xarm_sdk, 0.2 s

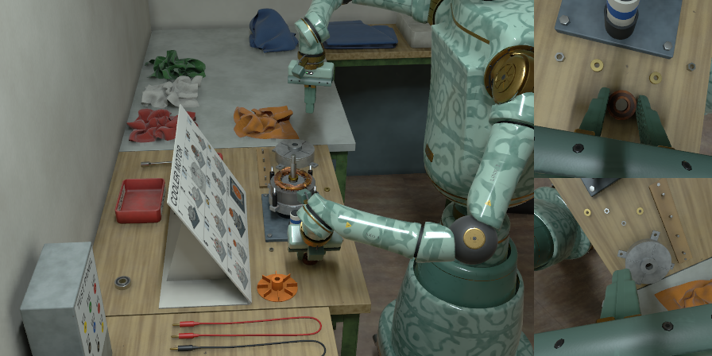R 427 -174 196, 0 1 -100, 96 -27 0, 0. L 468 210 18, 1 -51 -86, -100 1 -1, 34. Base. Camera 635 1354 946, -5 -84 -53, -100 7 -1
right.set_servo_cartesian([427.0, -173.5, 195.6, -179.8, -0.5, 74.2])
right.set_gripper_position(0)
left.set_servo_cartesian([468.4, 209.6, 18.0, -179.1, -30.5, -90.8])
left.set_gripper_position(261)
base.move(0.0, 0.0, 0.0)

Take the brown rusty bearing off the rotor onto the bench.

right.set_servo_cartesian([427.1, -173.5, 195.4, -179.8, -0.5, 74.2])
left.set_servo_cartesian([468.8, 209.7, 17.5, -179.2, -30.5, -90.8])
left.set_gripper_position(377)
base.move(0.0, 0.2, 0.0)
